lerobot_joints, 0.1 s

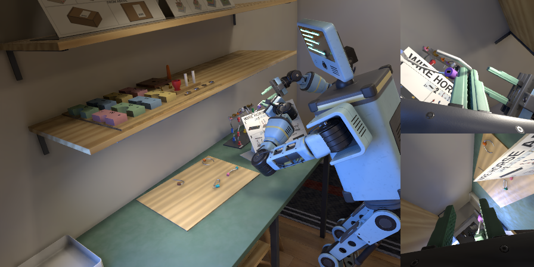R joints 78 56 -36 106 -84 55 91, 578 -216 354, 52 74 -42, -50 -13 -85, 36. L joints 78 6 -65 114 -13 -70 96, 531 -108 354, 89 -45 -3, -34 -71 62, 3. Torso joints 443. Base. Camera -247 1324 916, 61 -69 -40, -78 -62 -12
{"right_j1.pos": 78.4, "right_j2.pos": 55.5, "right_j3.pos": -36.4, "right_j4.pos": 105.6, "right_j5.pos": -84.1, "right_j6.pos": 54.9, "right_j7.pos": 91.4, "right_grip.pos": 33, "left_j1.pos": 77.9, "left_j2.pos": 6.1, "left_j3.pos": -65.1, "left_j4.pos": 114.4, "left_j5.pos": -13.0, "left_j6.pos": -70.5, "left_j7.pos": 95.9, "left_grip.pos": 3, "t1.pos": 442.6, "forward.pos": 0.0, "left.pos": 0.0, "turn_left.pos": 0.0}

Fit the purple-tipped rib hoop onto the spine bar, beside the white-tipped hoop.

{"right_j1.pos": 80.7, "right_j2.pos": 55.8, "right_j3.pos": -36.9, "right_j4.pos": 108.2, "right_j5.pos": -81.2, "right_j6.pos": 59.3, "right_j7.pos": 97.2, "right_grip.pos": 33, "left_j1.pos": 76.6, "left_j2.pos": 0.9, "left_j3.pos": -65.2, "left_j4.pos": 111.5, "left_j5.pos": -19.0, "left_j6.pos": -71.9, "left_j7.pos": 100.1, "left_grip.pos": 0, "t1.pos": 443.2, "forward.pos": 0.0, "left.pos": -0.1, "turn_left.pos": 0.0}
